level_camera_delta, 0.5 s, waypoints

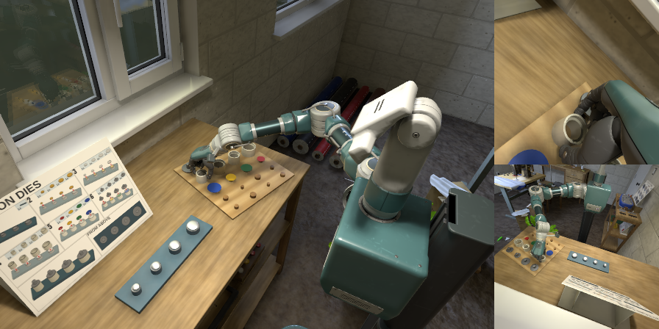R -121 848 928, 0 100 0, -92 0 38, 28, tips 15 17 124, 15 76 125, 6 43 74, -10 40 66, -21 39 60. Base. Camera 889, 4 65 76, 100 -6 0

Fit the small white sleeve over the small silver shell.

R500502500500500500481t500509499i500492499m500500499r500500498l500500498 B500500500
